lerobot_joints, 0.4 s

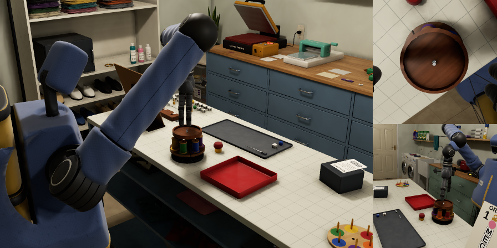R joints 134 -2 -107 95 -67 43 -52, 627 233 197, 0 -1 -100, -50 -87 1, 142, tips 0 -83 177, 15 81 179, -15 82 178. Torso joints 462. Camera -105 -1404 899, 38 84 -38, 91 -41 -2
{"j1.pos": 134.4, "j2.pos": -1.9, "j3.pos": -107.4, "j4.pos": 94.7, "j5.pos": -67.4, "j6.pos": 42.7, "j7.pos": -51.8, "grip.pos": 93, "thumb_x.pos": 0.0, "thumb_y.pos": -83.3, "thumb_z.pos": 176.9, "index_x.pos": 15.2, "index_y.pos": 81.1, "index_z.pos": 178.6, "middle_x.pos": -15.2, "middle_y.pos": 81.6, "middle_z.pos": 178.4, "t1.pos": 461.6}

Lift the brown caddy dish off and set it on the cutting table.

{"j1.pos": 133.7, "j2.pos": -1.8, "j3.pos": -107.2, "j4.pos": 95.3, "j5.pos": -67.2, "j6.pos": 41.8, "j7.pos": -50.8, "grip.pos": 93, "thumb_x.pos": 0.0, "thumb_y.pos": -82.8, "thumb_z.pos": 177.0, "index_x.pos": 15.2, "index_y.pos": 81.4, "index_z.pos": 178.5, "middle_x.pos": -15.2, "middle_y.pos": 81.8, "middle_z.pos": 178.4, "t1.pos": 461.5}
